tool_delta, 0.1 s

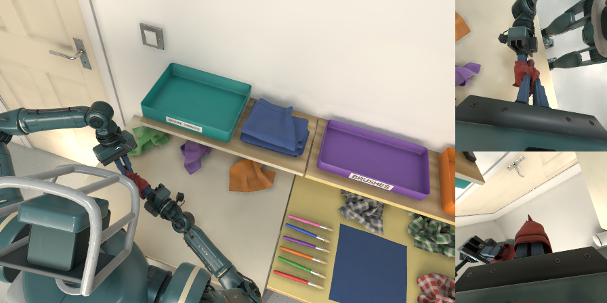R -241 951 569, -79 -15 59, -28 95 -13, 4. L -253 854 551, 22 95 -23, -73 0 -69, 8. Base. Camera 1167, 5 80 60, 100 -7 0

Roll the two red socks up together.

R501500500500500483496 L499500503500500500499 B500500500
